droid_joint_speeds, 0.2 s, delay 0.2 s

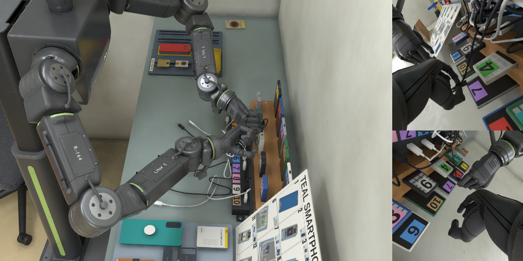R joints 42 52 -71 114 -34 -28 9, 573 -128 192, 98 -12 -14, 12 99 0, 9, tips 14 25 90, 14 55 92, 6 37 62, -8 33 55, -18 33 50. L joints 70 30 -106 101 -32 -43 28, 592 -4 162, 98 5 -21, -6 100 0, 0, tips 14 -31 90, 17 -48 92, 6 -38 53, -9 -36 47, -18 -35 42. Torso joints 791. Base. Camera 492 -991 1109, -7 70 -71, 99 11 0

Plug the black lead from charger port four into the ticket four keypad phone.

[0.00, 0.00, 0.00, 0.00, 0.00, 0.00, 0.00, 0.89, 0.000, 0.000, 0.000, 0.000, 0.000, 0.000, 0.000, 0.000, 0.000, 0.000, 0.000, 0.000, 0.000, 0.000, 0.000, 0.00, 0.00, 0.00, 0.00, 0.00, 0.00, 0.00, 1.00, 0.000, 0.000, 0.000, 0.000, 0.000, 0.000, 0.000, 0.000, 0.000, 0.000, 0.000, 0.000, 0.000, 0.000, 0.000, 0.000, 0.000, 0.000, 0.00]
